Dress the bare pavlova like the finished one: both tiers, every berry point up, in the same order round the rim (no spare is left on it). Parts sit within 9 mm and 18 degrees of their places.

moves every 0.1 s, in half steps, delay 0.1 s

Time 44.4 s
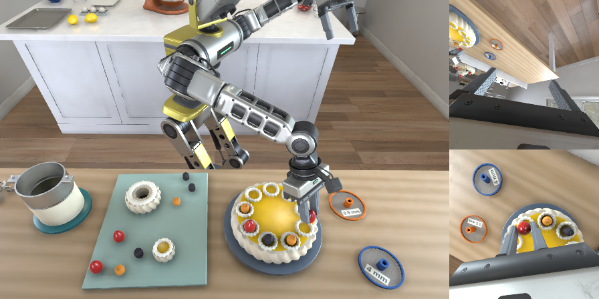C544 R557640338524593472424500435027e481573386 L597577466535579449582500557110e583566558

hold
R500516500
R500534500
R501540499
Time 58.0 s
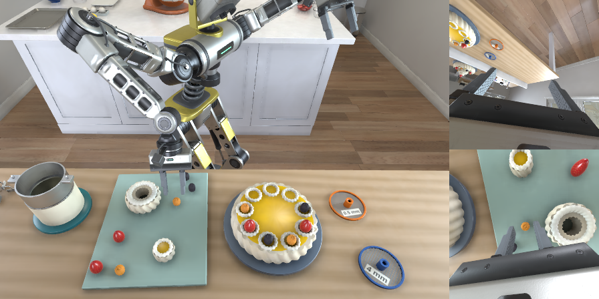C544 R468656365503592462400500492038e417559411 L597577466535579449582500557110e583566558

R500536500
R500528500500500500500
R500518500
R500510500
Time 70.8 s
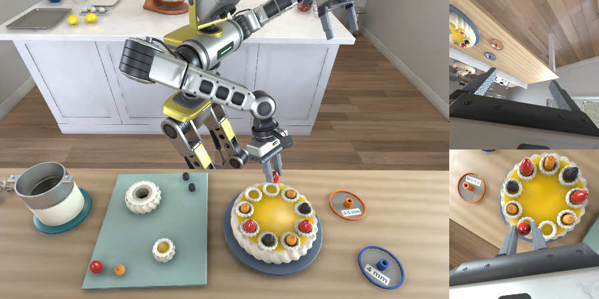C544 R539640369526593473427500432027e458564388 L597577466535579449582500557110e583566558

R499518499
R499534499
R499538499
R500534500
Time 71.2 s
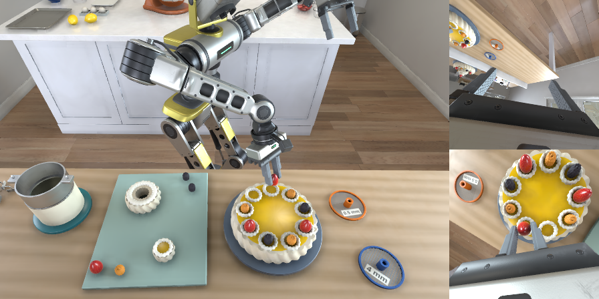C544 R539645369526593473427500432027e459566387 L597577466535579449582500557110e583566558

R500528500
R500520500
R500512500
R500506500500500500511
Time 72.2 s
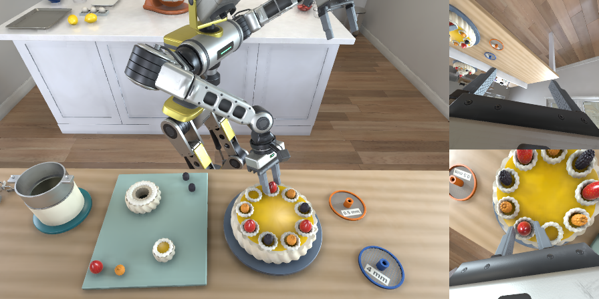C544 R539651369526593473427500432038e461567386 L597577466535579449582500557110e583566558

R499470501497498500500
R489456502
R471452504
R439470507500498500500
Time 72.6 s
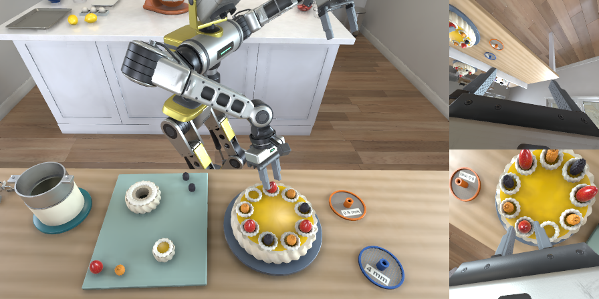C544 R538645369526592472428499431038e458565387 L597577466535579449582500557110e583566558

R410492511
R414508513501496501500e397566496
R433514509501496501500e418578496
R443516508e434552508
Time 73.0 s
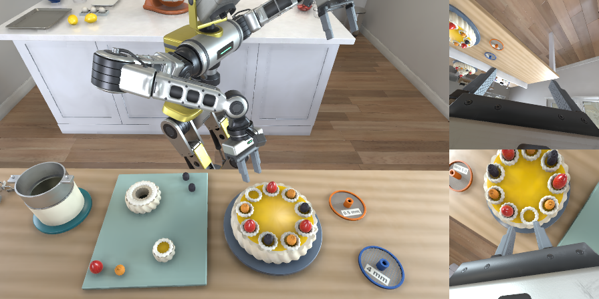C544 R522642371527592473429500430038e437573387 L597577466535579449582500557110e583566558

R441514510499496501500e443506527
R437514511499496501500e448468541
R433514509500496500500
R424518509
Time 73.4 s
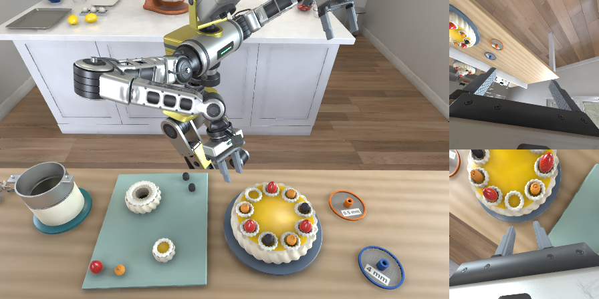C544 R509645374528592473431499427038e424577393 L597577466535579449582500557110e583566558

R410522514501498501500
R404524516501496501500
R414522513501496501500
R430522509501498501500
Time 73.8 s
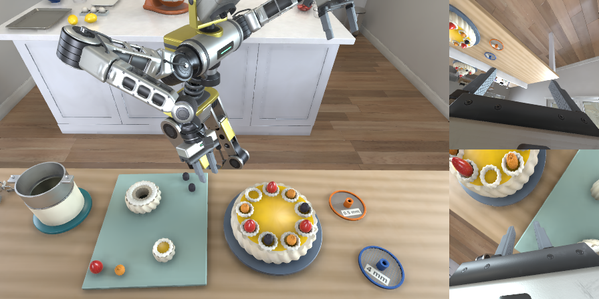C544 R488650377529592474434500425038e412563413 L597577466535579449582500557110e583566558

R453520507501498501500
R473516503
R489508499
R497502500
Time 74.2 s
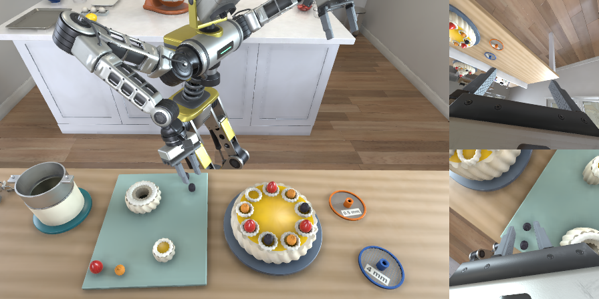C544 R479654378529593475435500424038e410561417 L597577466535579449582500557110e583566558

hold
hold
R500520500
R500538500
R499542499
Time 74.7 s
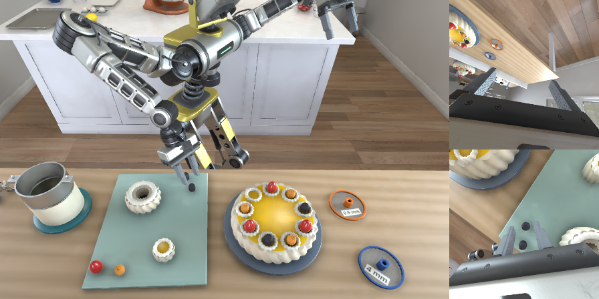C544 R479655379528593475434500424038e410562416 L597577466535579449582500557110e583566558

R500536500
R500528500
R500518500
R500510500
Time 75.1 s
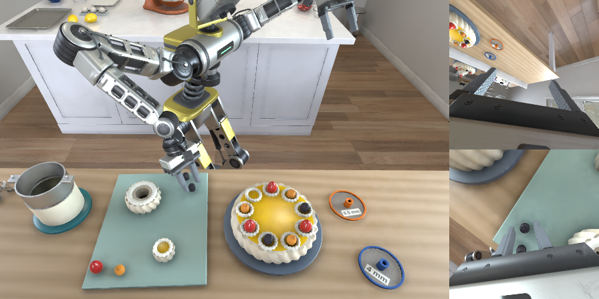C544 R479664378528593475434500425038e411567410 L597577466535579449582500557110e583566558

R500506500
hold
hold
R500500500500500500481
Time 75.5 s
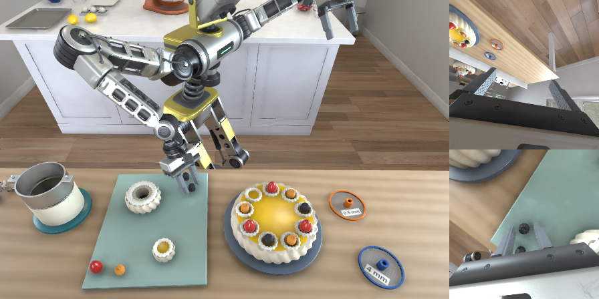C544 R479665378528593475434500425038e411567409 L597577466535579449582500557110e583566558

hold
hold
hold
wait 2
R500488500
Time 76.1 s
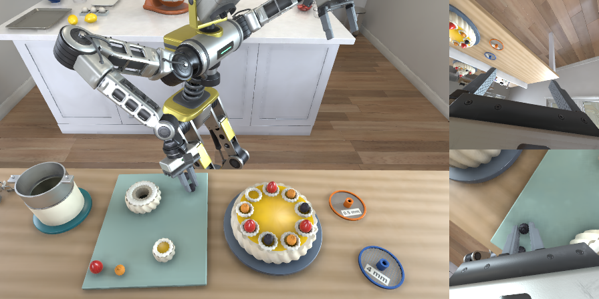C544 R479665378528593475434500425021e411567409 L597577466535579449582500557110e583566558

R503474500
R506458500
R513448496500502500500
R536446489500506500500
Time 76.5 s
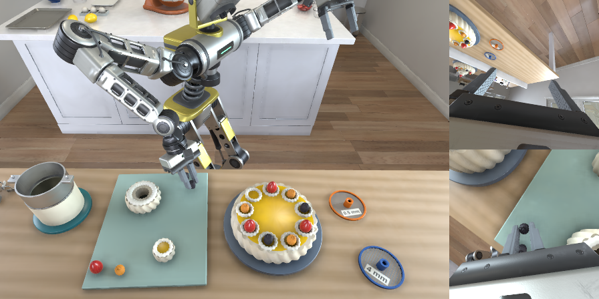C544 R480658378528593475434500425020e411563414 L597577466535579449582500557110e583566558

R562448482500508500500
R576460477501510501500
R583468476500512500500
R585474475499512499500e550546428
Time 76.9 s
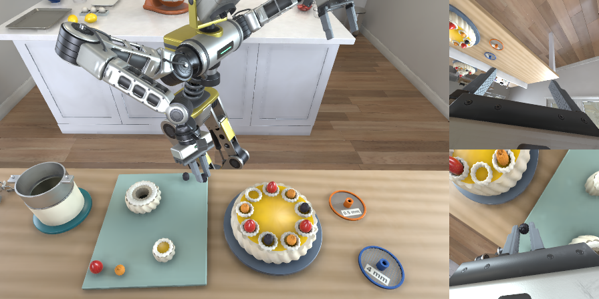C544 R491649375526593474430500429020e414566407 L597577466535579449582500557110e583566558

R585476475499512499500
R570480480500510500500e544572436
R553484484499506499500e535568452
R542484487499506499500e533542468
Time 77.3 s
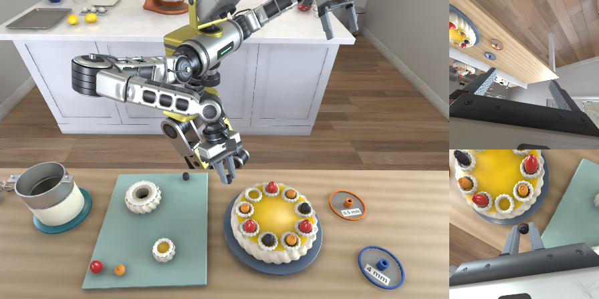C544 R508644369523593472424499435020e425579391 L597577466535579449582500557110e583566558

R540484485499506499500e543490482
R550486484499506499500
R559488485499506499500
R550496490500504500500
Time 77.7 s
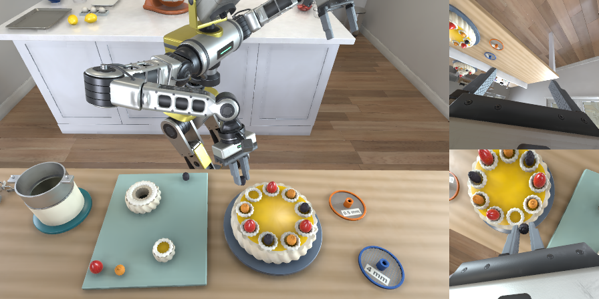C544 R520640366522593470420499440020e439574386 L597577466535579449582500557110e583566558

R532500493
R514502498
hold
R500500500
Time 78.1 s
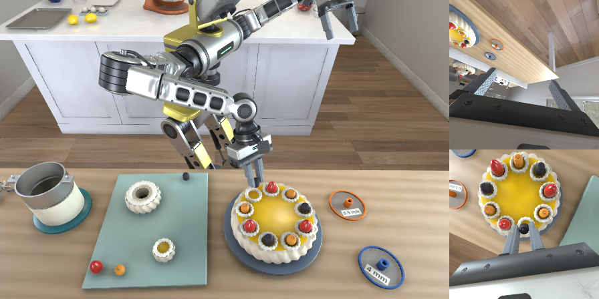C544 R526640364521593470420499441020e444571386 L597577466535579449582500557110e583566558

hold
R499504499
R499518499501500499500
R499534499501502499500
R500540500
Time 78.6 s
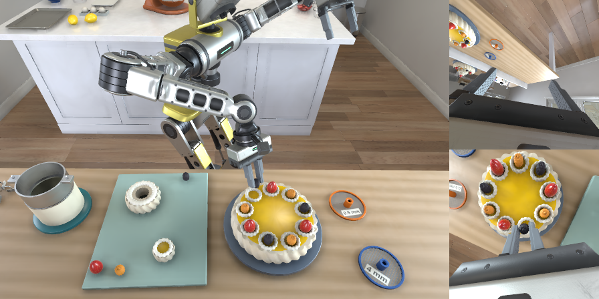C544 R526643364522593470419500441020e445572385 L597577466535579449582500557110e583566558

R500536500
R500526500
R500520500
R500512500
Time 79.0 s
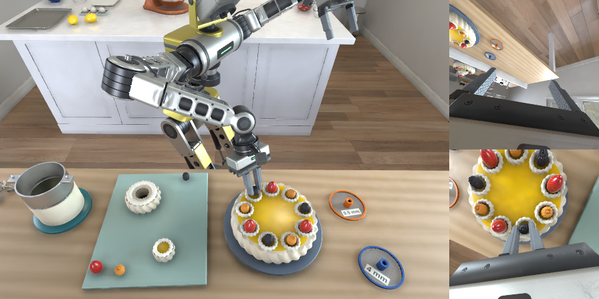C544 R526649364522593470419500441020e446573385 L597577466535579449582500557110e583566558

R500506500500500500518
hold
R500502500
hold
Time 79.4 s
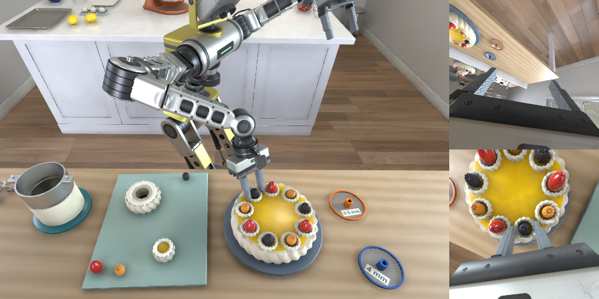C544 R526651364522593470419500441038e447574384 L597577466535579449582500557110e583566558

hold
hold
R500486500
R497470500
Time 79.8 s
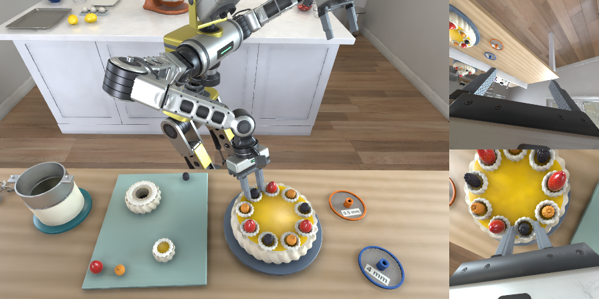C544 R526650364522593470419500441038e446573384 L597577466535579449582500557110e583566558

R490456501
R477452502500504500500
R457466501499512501500
R441486500500516500500e438552502
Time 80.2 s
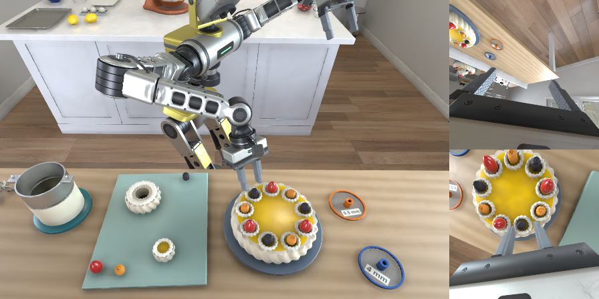C544 R520641364521593469417500445038e439574386 L597577466535579449582500557110e583566558

R433494501500516500500e431582501
R440502503500516500500e446568506
R452506503499516501500e462516515
R453506502499514501500e470466527
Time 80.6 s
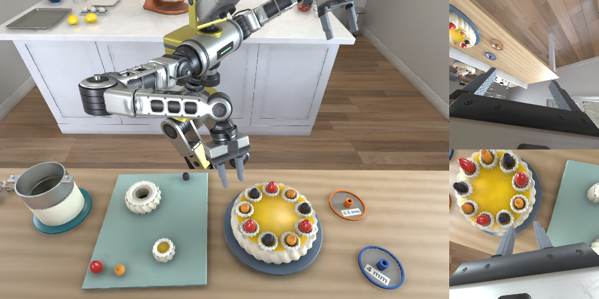C544 R508641365517593466411500455038e426586388 L597577466535579449582500557110e583567558

R452506500500514500500e471446534
R442510501500518500540e470442541
R419514503501526501540
R401514503501532501540
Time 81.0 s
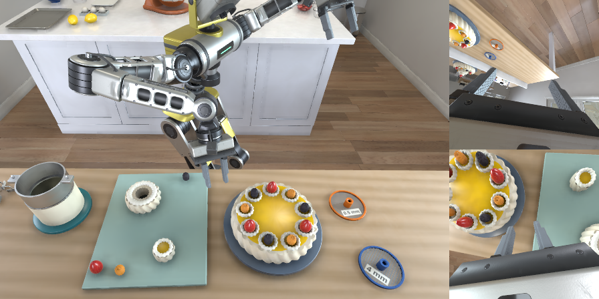C544 R497643365513592464406500466055e421577394 L597577466535579449582500557110e583566558

R394514504500534500539
R395516506500534500500
R396516505501534501500
R395516503501534501500
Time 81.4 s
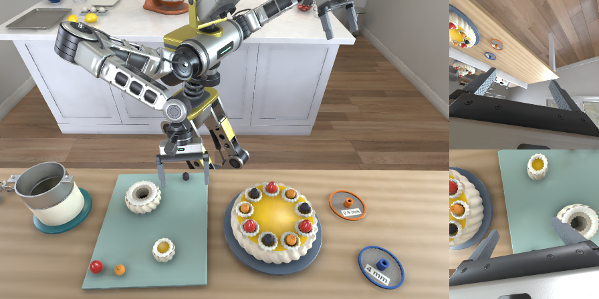C544 R474646366504593462400501491110e412565410 L597577466535579449582500557110e583566558

R396516505499532501500
R402516505499528501500
R415516504501522501500
R433516504501518501500
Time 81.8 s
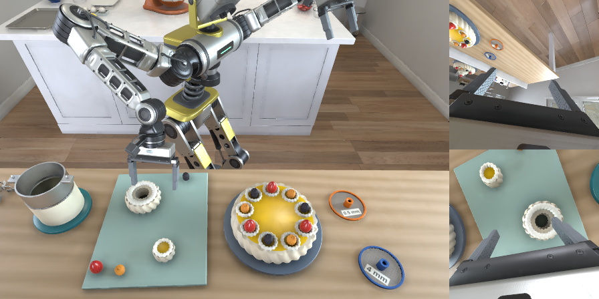C544 R449650368494593463401501516110e407559426 L597577466535579449582500557110e583566558

R456516502501512501500
R476512500500506500500
R490506501
hold
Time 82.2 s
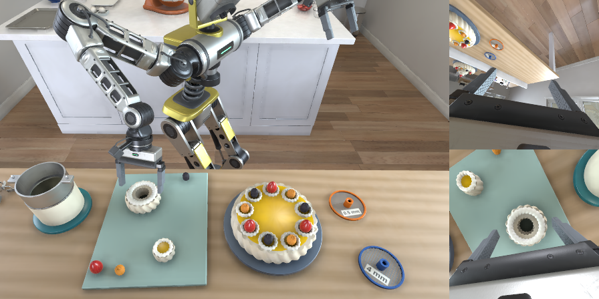C544 R443653368493593463402501522110e406559428 L597577466535579449582500557110e583566558

hold
hold
R500520500501500501500
R499540501500502503500
R500544500
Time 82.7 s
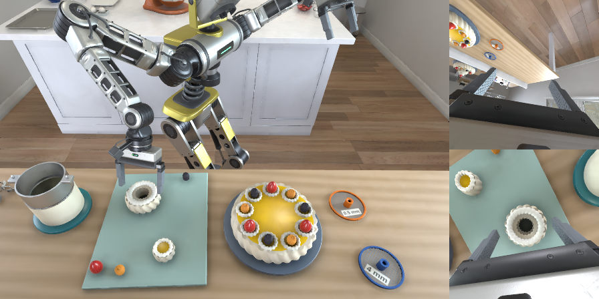C544 R443655368492593463402500522110e406559427 L597577466535579449582500557110e583566558

R500536500500500500500
R500526500
R500518500
R500510500
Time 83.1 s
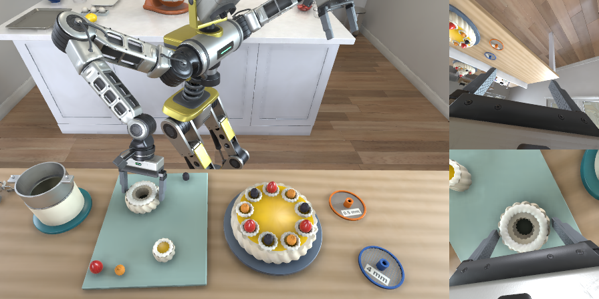C544 R443663368491593463403499522110e405564422 L597577466535579449582500557110e583566558

R500506500
hold
hold
R500500500500500500491
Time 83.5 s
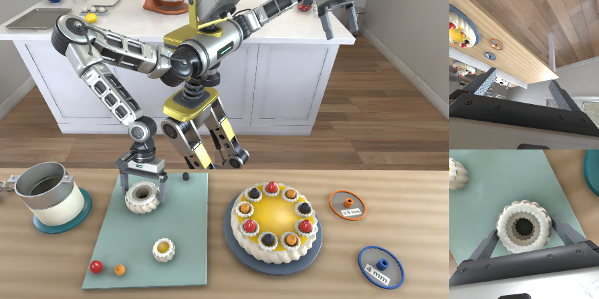C544 R443665368491593463403500522110e405565420 L597577466535579449582500557110e583566558

hold
hold
hold
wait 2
R500486500
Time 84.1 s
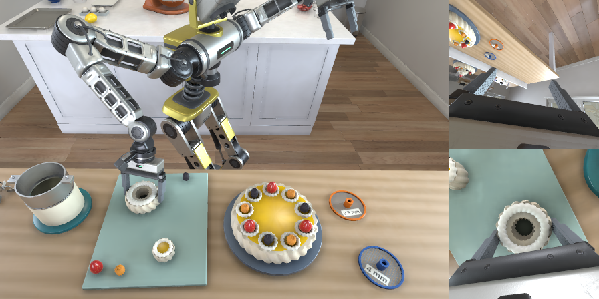C544 R443665368491593463403499522101e405565420 L597577466535579449582500557110e583566558

R501470499501500499500
R509454498501496499500
R523444496500492500500
R553448490500482500500
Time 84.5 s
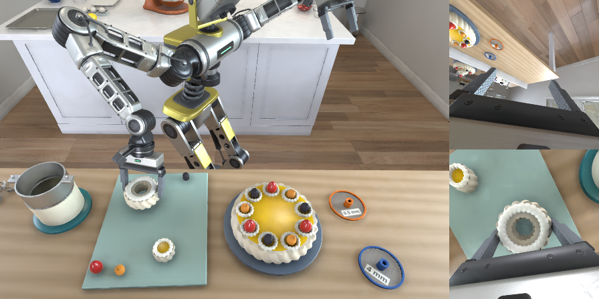C544 R444657368492593464402500520101e406561424 L597577466535579449582500557110e583566558

R583458482500472500500
R597472480500468500500
R599482478500466500500
R596484481500464500500
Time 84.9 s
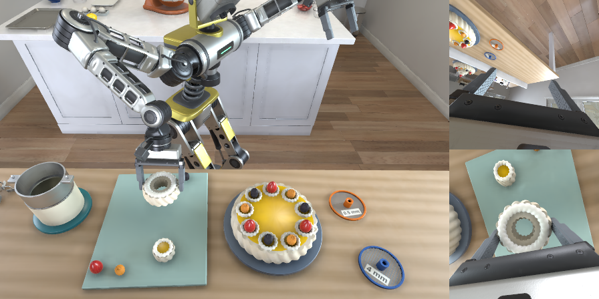C544 R462649364500593463400500499101e409561419 L597577466535579449582500557110e583566558

R593486481500464500500
R589488482500464500500
R587488483499466499500
R587486483499466499500
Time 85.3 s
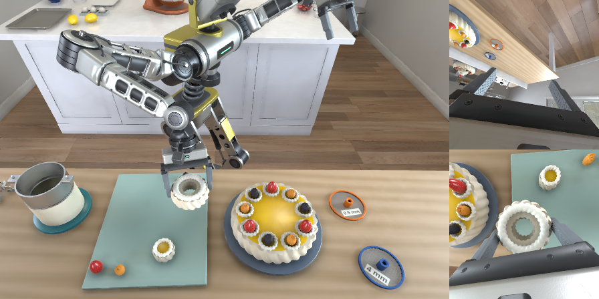C544 R483646360510593464404499472101e414568406 L597577466535579449582500557110e583566558

R587486483500464500500
R587486483500464500500
R586488485499466499500
R570490488499474499500
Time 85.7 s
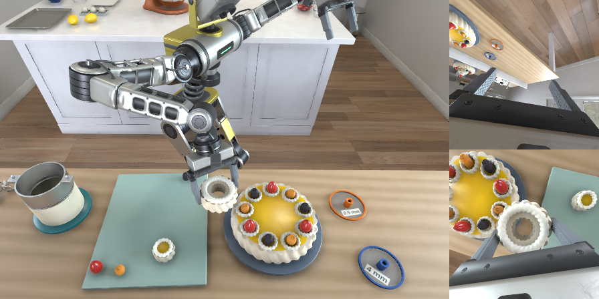C544 R502642356519593468415499447101e421580393 L597577466535579449582500557110e583566558

R550492490499482499500
R540492491500484497500e551648473
R540492491501484499500
R560490489500480500500
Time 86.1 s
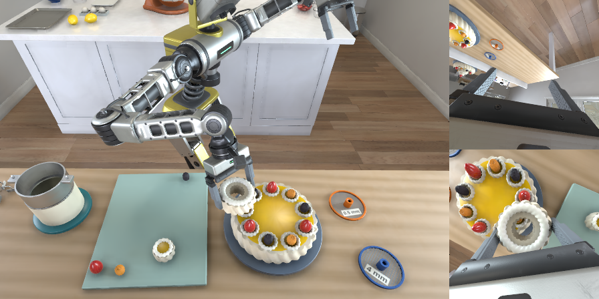C544 R513641353524593472424500435101e431608384 L597577466535579449582500557110e583566558

R581488486497474500500
R590488486499470499500
R583490487500474500500
R566496489500480500500
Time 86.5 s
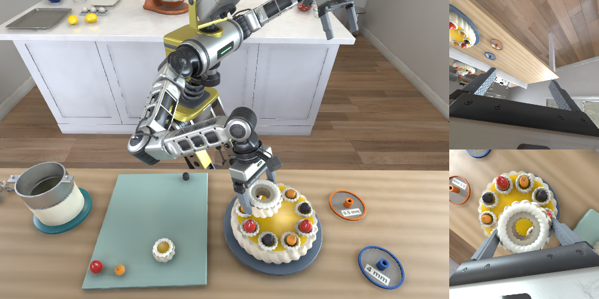C544 R530639350529593477439500421101e451622381 L597577466535579449582500557110e583566558

R544502492499488499500
R524504494499494499500
R509502498
hold
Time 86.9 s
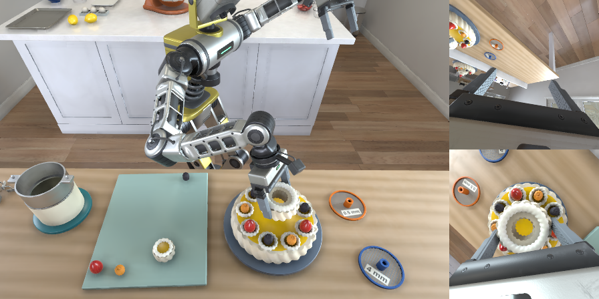C544 R539639349531593480445500416101e462623380 L597577466535579449582500557110e583566558

hold
hold
hold
R500520500
R500540500
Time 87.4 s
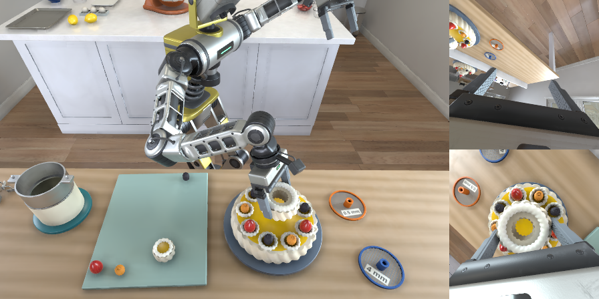C544 R539641349531593479445500416101e462624380 L597577466535579449582500557110e583566558

R501544499500498497500
R500536500
R500526500500500500500
R500518500
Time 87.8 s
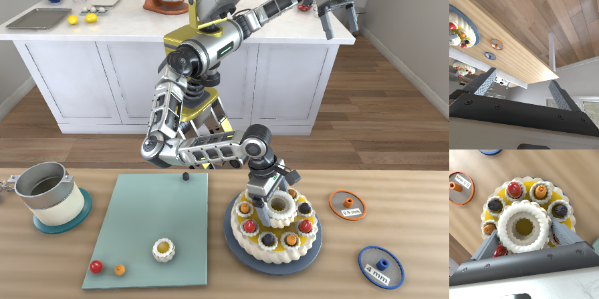C544 R539649349532593480446500416101e459627381 L597577466535579449582500557110e583566558

R500512500
R500508500500500500509
hold
hold
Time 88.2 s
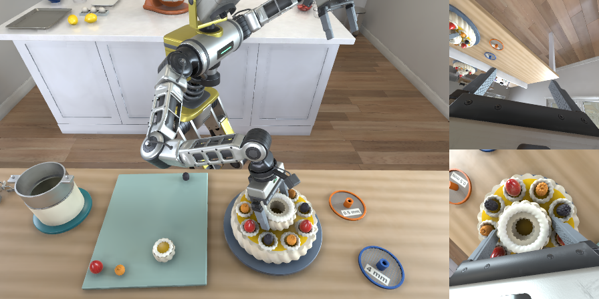C544 R539651349532593480446500416110e458627381 L597577466535579449582500557110e583566558

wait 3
R500486500
R497470500500502500500
R489456497499504501500
R475450493500508500500
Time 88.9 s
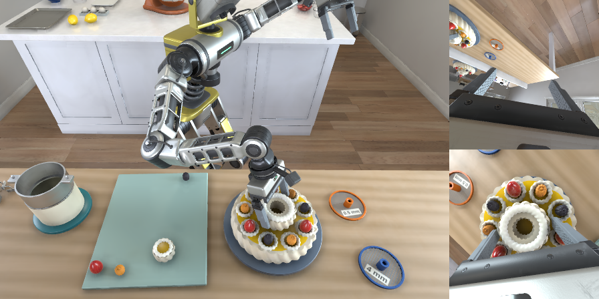C544 R539646349531593479445500417110e459625381 L597577466535579449582500557110e583566558

R443462481500518500500e465484497
R412482471500530500500
R400502469501534501500
R404510471500534500460
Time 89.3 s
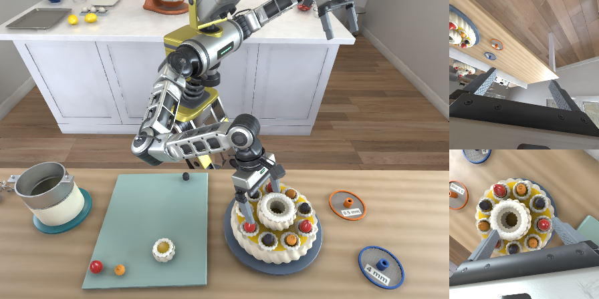C544 R527640345528593475434500425110e451622381 L597577466535579449582500557110e583566558

R418510475500532500460
R429508478500528500476e426420516
R433508480500528500500e432368521
R427508479500530500500e449354530
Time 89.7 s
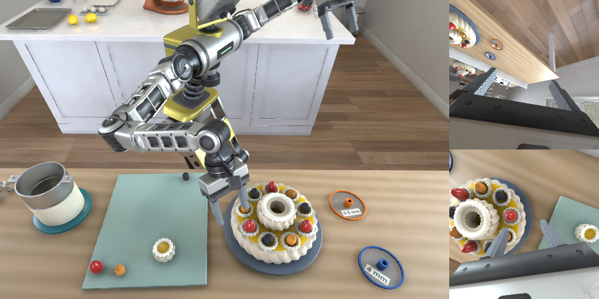C544 R508642339522593469418500443066e432609384 L597577466535579449582500557110e583566558

R419510476500532500500e463384536
R414510473500534500500
R408510473500536500500
R405514472500536500500
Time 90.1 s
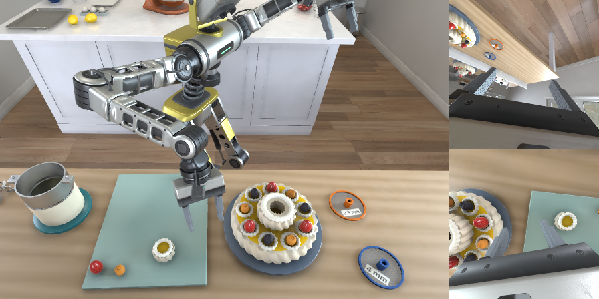C544 R491644334513593465406500465066e422583391 L597577466535579449582500557110e583566558

R406518474501532501500
R419526476501528501500
R437530481499522501500
R464532490499516501500
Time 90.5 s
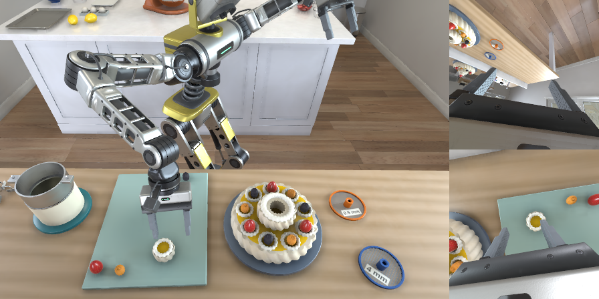C544 R469650328503593463400500491066e418576397 L597577466535579449582500557110e583566558

R483526496500510500500
R494516500
hold
hold
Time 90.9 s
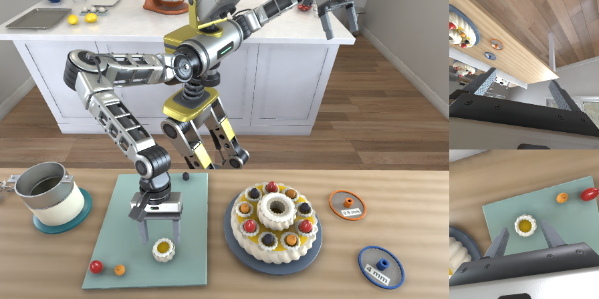C544 R465654327501593463400500498066e419576397 L597577466535579449582500557110e583566558

R500518500
R500538500
R499542499
R500536500
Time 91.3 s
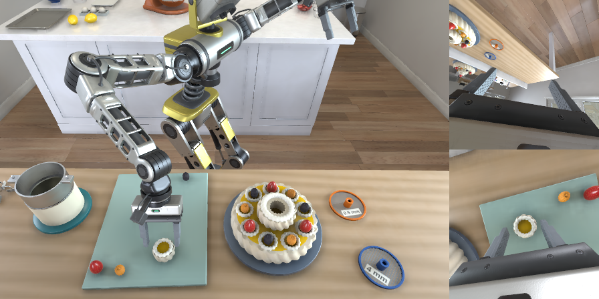C544 R465659327501593463400500497066e419578395 L597577466535579449582500557110e583566558

R500526500
R500518500
R500512500
hold
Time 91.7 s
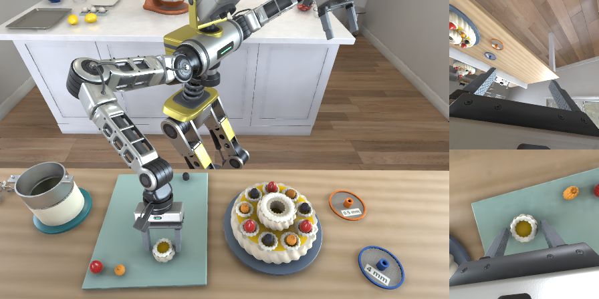C544 R465664327501593463400500497066e420580394 L597577466535579449582500557110e583566558

R500502500
R500500500499498501489
hold
R500500500500500500500
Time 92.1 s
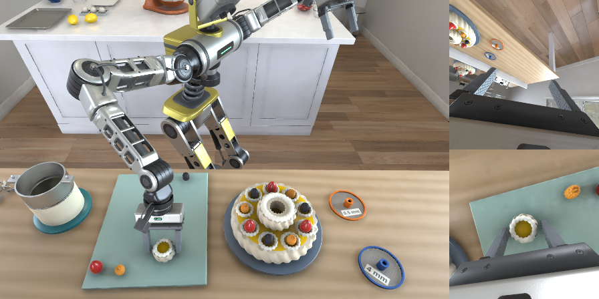C544 R465665327501593462400500497058e420580394 L597577466535579449582500557110e583566558

hold
hold
hold
R500486500
R500472500
